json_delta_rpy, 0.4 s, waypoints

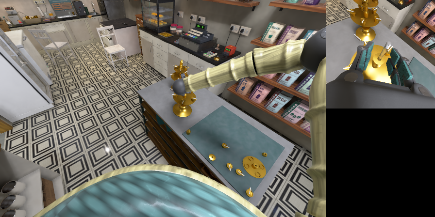R 821 148 1094, 79 0 -62, 1 -100 0, 47. Base. Camera 124 30 1642, 62 26 -74, 39 -92 0

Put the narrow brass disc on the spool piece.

{"arm": {"position": {"x": -59.9, "y": -16.1, "z": 17.9}, "rotation": {"roll": 0.1, "pitch": -0.1, "yaw": -1.5}, "grip": 0.49}, "base": {"forward": -0.1, "left": 0.0, "turn_left": 0.0}}
